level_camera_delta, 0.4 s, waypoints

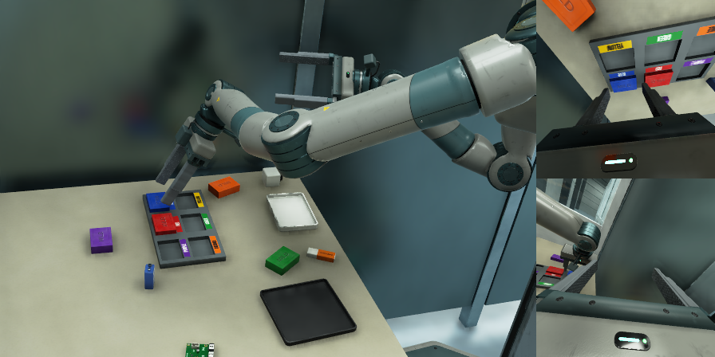R 92 659 1478, -100 4 7, 5 -35 94, 128. L -160 888 1315, -48 87 -14, 27 0 -96, 75. Camera 945, 5 54 84, 100 -9 0

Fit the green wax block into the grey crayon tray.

R563441475508500525500 L582464452499530495508
